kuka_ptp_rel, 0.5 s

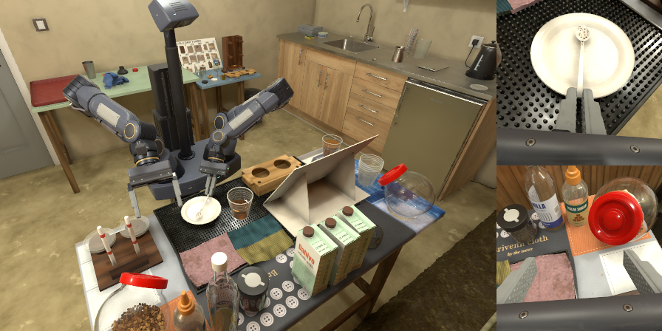R joints 55 13 67 98 115 -41 46, 566 -310 239, 75 -14 -65, -19 -98 -1, 101. L joints 9 45 57 134 57 -42 91, 371 -73 40, 50 -55 -67, -74 -67 1, 6. Torso joints 386. Base. Camera 1172 -428 782, -68 46 -58, 56 83 0

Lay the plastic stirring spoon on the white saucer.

L: PTP_REL {A1 -0.11, A2 0.10, A3 -0.20, A4 0.09, A5 -0.37, A6 -0.31, A7 0.04}
L: GRIP(20.9)
